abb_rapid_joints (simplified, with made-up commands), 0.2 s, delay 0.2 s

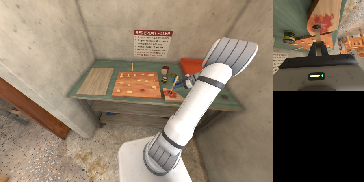R joints 52 30 103 43 74 -135, 462 -282 112, 35 61 -71, -87 49 0, 16. Torso joints 415. Base. Camera 2 133 627, 67 -14 -73, -21 -98 0
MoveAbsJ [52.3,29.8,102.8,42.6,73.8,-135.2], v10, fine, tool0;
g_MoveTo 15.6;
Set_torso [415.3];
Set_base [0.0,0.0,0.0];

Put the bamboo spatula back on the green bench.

MoveAbsJ [53.7,26.4,109.0,41.9,72.5,-137.5], v150, fine, tool0;
g_MoveTo 7.2;
